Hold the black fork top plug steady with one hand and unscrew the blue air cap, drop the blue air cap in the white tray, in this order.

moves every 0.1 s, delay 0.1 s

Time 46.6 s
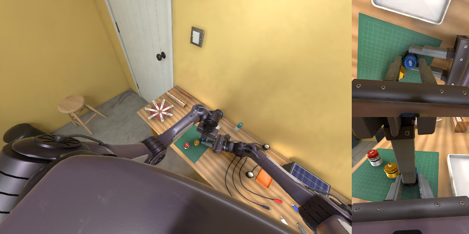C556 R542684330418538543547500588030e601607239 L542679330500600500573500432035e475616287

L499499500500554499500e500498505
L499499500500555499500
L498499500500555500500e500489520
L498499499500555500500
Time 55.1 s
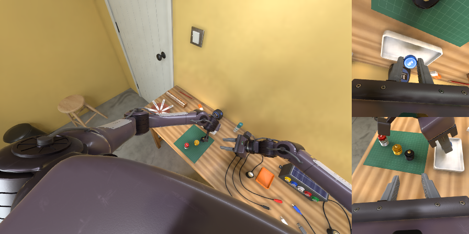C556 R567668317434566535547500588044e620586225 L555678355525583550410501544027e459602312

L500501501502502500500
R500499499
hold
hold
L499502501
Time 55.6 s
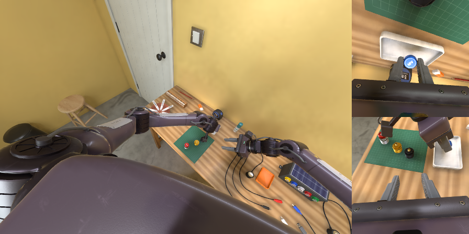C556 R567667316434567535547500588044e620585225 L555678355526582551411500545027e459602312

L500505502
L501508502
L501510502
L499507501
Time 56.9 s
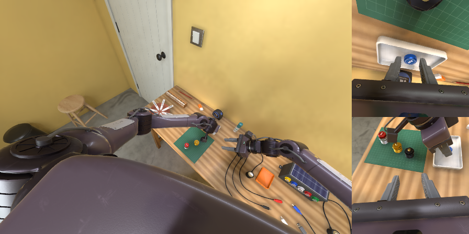C556 R567667316434567535547500588044e620585225 L556682357526582551411500545042e461602311

hold
hold
L498496499
L498491498
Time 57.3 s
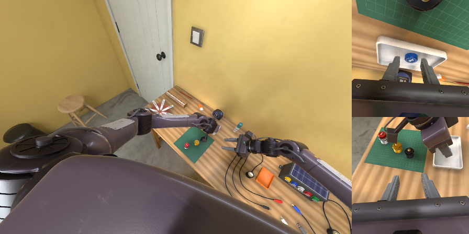C556 R567667316434567535547500588044e620585225 L556682357526582551411500545042e461602311

L496479494e493496505
L492465489e486496506
L491458486e484499503
L490460484e487503499
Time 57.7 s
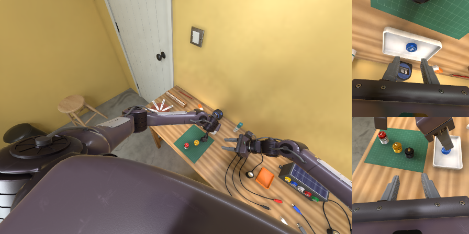C556 R567667316434567535547500588044e620585225 L554669352526582551411500545042e455602313

L492466486e492504498
L494476490
L496487494
hold
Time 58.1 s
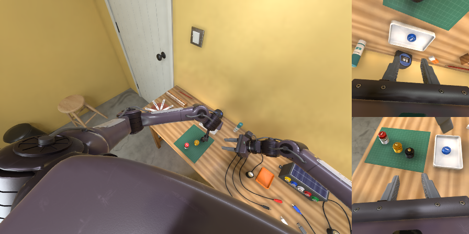C556 R567667316434567535547500588044e620585225 L552658348526582551411500545042e452603312

L498499499
hold
hold
hold
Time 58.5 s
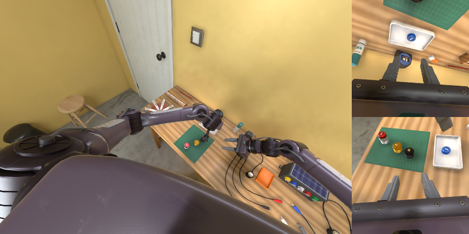C556 R567667316434567534547500588044e620585225 L552658348526582551411500545042e452604312

hold
hold
hold
hold
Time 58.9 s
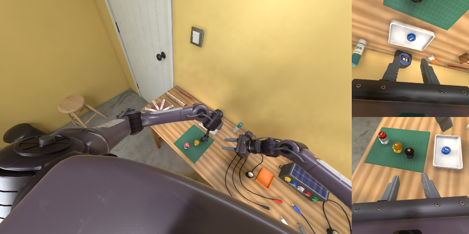C556 R567667316434567535547500588044e620585225 L552658348526582551411500545042e452604312

done
